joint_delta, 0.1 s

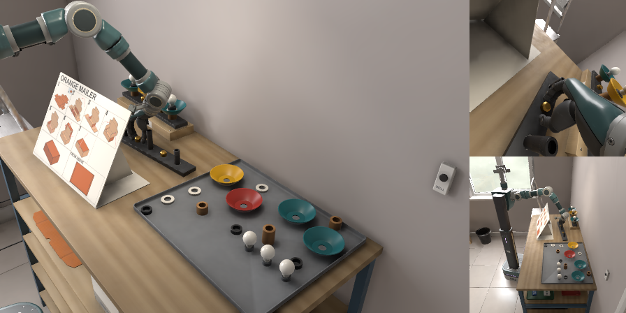R joints -9 106 -90 70 47 65 32, 124 -645 36, 0 1 -100, 91 42 1, 30, tips 15 25 124, 23 71 125, 6 70 125, -10 41 60, -21 40 55. Torso joints 788. Base. Camera -1231 -330 787, 76 -40 -52, -44 -89 3

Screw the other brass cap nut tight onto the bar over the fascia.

R500501501501500500500501t500500500i500499500m500500501r500499505l501498503 B500500500
